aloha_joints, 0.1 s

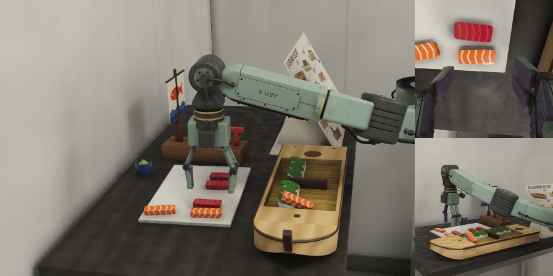R joints -77 108 80 71 75 104 88, 688 367 92, 2 -1 -100, -100 -7 -2, 80. Torso joints 601. Base. Camera 377 1584 652, 23 -91 -34, -97 -23 -5
[-1.337, 1.885, 1.394, 1.244, 1.313, 1.811, 1.529, 0.66, 0.601, 0.000, 0.000, 0.000]

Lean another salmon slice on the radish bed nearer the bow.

[-1.301, 1.849, 1.438, 1.231, 1.346, 1.783, 1.517, 0.66, 0.601, 0.000, 0.000, 0.000]
